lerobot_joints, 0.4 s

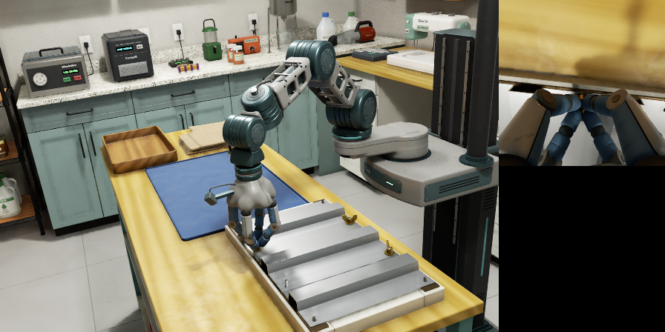R joints 9 -39 41 75 -1 63 159, 631 216 67, -1 0 -100, -61 -79 0, 10, tips 0 -14 158, 14 0 158, 0 14 157, -14 0 157. Torso joints 581. Base. Camera 953 1156 650, -30 -88 -37, -93 36 -9
{"j1.pos": 8.5, "j2.pos": -38.9, "j3.pos": 41.3, "j4.pos": 75.4, "j5.pos": -0.6, "j6.pos": 63.5, "j7.pos": 158.6, "grip.pos": 6, "thumb_x.pos": 0.0, "thumb_y.pos": -14.2, "thumb_z.pos": 158.0, "index_x.pos": 13.5, "index_y.pos": 0.0, "index_z.pos": 157.6, "middle_x.pos": 0.0, "middle_y.pos": 14.3, "middle_z.pos": 157.5, "ring_x.pos": -13.9, "ring_y.pos": 0.0, "ring_z.pos": 157.5, "t1.pos": 580.5, "forward.pos": 0.0, "left.pos": 0.0, "turn_left.pos": 0.0}

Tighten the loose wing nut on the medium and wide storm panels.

{"j1.pos": 11.9, "j2.pos": -43.1, "j3.pos": 41.4, "j4.pos": 71.8, "j5.pos": -0.7, "j6.pos": 66.6, "j7.pos": 116.5, "grip.pos": 14, "thumb_x.pos": 0.0, "thumb_y.pos": -21.0, "thumb_z.pos": 157.1, "index_x.pos": 20.7, "index_y.pos": 0.0, "index_z.pos": 157.0, "middle_x.pos": 0.0, "middle_y.pos": 20.6, "middle_z.pos": 157.0, "ring_x.pos": -19.9, "ring_y.pos": 0.0, "ring_z.pos": 156.8, "t1.pos": 579.4, "forward.pos": 0.0, "left.pos": 0.0, "turn_left.pos": 0.0}
